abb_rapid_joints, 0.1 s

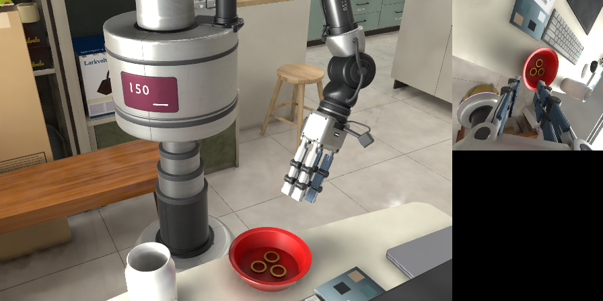R joints -72 66 95 -52 38 61, 294 396 131, 43 -24 -87, 72 -48 50, 36. Torso joints 201. Camera 1058 468 663, -83 -25 -51, -29 96 0
MoveAbsJ [-71.6,65.5,94.5,-51.8,38.4,61.1], vmax, fine, tool0;
g_MoveTo 36.0;
Set_torso [201.4];

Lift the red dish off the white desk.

MoveAbsJ [-72.2,72.1,90.1,-59.0,39.0,61.4], vmax, fine, tool0;
